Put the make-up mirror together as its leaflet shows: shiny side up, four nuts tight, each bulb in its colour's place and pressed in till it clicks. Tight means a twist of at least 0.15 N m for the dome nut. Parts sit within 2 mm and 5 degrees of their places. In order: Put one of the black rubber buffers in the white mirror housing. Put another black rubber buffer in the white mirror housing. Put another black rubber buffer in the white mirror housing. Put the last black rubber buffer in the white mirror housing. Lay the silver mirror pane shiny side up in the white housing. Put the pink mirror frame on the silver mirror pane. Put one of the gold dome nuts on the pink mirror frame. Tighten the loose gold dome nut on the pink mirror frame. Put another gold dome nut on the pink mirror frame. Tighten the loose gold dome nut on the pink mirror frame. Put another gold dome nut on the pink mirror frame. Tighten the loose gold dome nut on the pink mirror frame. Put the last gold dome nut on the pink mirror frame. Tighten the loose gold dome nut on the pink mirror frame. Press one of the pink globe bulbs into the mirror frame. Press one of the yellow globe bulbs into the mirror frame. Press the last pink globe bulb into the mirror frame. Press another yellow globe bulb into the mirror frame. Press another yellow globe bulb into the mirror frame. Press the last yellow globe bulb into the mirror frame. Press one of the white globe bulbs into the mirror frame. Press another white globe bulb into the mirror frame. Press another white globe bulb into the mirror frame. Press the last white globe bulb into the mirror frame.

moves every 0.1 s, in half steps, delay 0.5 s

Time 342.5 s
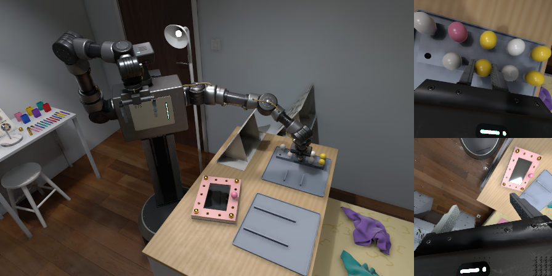C536 R422642482500600500596500527110e358574513 L624763554522588542589500455033e568672557

L448488398
L443492403500504500500
L437492407500504500500
L432494410499506502500
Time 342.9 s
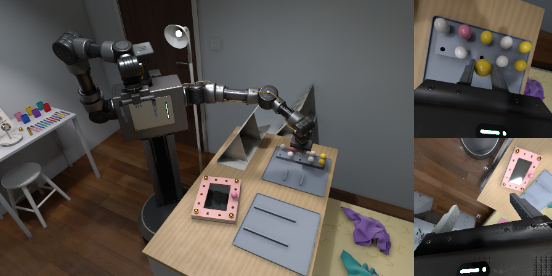C536 R422642482500600500596500527110e358574513 L619750543523588542588499453033e567665554

L428494411499506502500
L424496416500504500500
L419498421500504500500
L415498428500506500500
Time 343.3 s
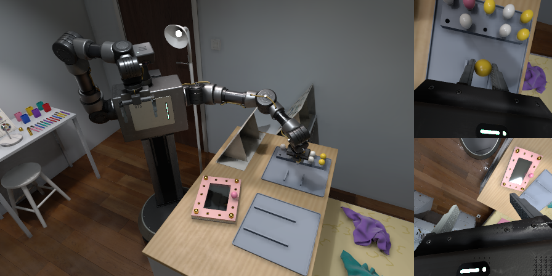C536 R422642482500600500596500527110e358574513 L609748524524588542587500451033e563663542

L412498431
L408498436499504502500
L404498442499506502500
L401498447
